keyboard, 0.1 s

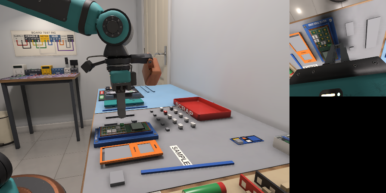R -70 158 463, 1 100 0, -23 0 97, 14. Camera 211, -1 24 97, 100 2 0

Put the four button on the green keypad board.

> a5 f1 s8 x2
